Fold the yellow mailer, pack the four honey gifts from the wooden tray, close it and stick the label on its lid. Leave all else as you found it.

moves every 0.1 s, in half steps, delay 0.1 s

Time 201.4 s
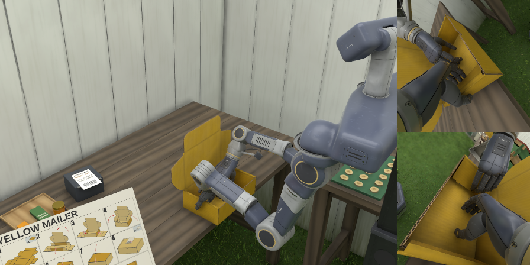C530 R528772604498600501432499427055t514512624i521582626m504582626r487582622l472585609e601722577 L505766576462592510442485420046t515482624i521421625m504423625r487425622l472423609e558731500

Rt507501501i499494499m500501500 L496510498504500506500t500495499
L494508496503500508500t500495500i500505500m500504500r500504500l500504500
L494506496505500508500t500496500r500503500
L496502496508500504500t500496500i500505500m500502500l500503500
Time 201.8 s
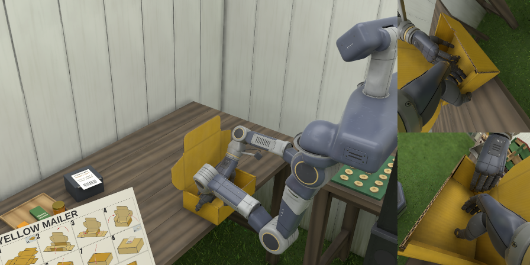C530 R528772604499600501432500427055t514512624i521581625m504582625r487582622l472585609e601722577 L504767574457589513443484419037t516477624i521424625m504427625r487429622l472427609e561732498

L494500496510502503500t500496500i500505500m500503500r500503500l500503500
Rm501500501 L494500498508502502500i500506499
Ri500495501 Lt500497499i499506499m500504499r500503500l500503500
Lt500497499i499506499m500504499r500503500
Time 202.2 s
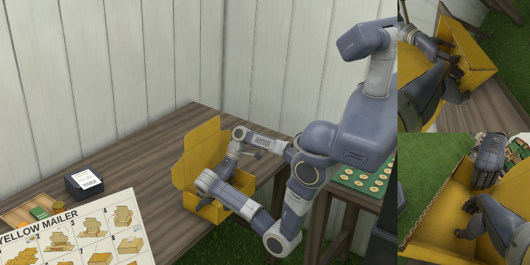C530 R528772604499600502432500427054t515512625i521581625m504582625r487582622l472585609e601722577 L504767574455588519443488419031t516473624i521426625m504429625r487432622l472430609e563733496

Ri500496501 Ll500502500
Rt507501500 Lt500497499i500505499
L500500500506504498500t500495499i500505499m500502500
L502500500516510493500t500494499i500506499m500503500
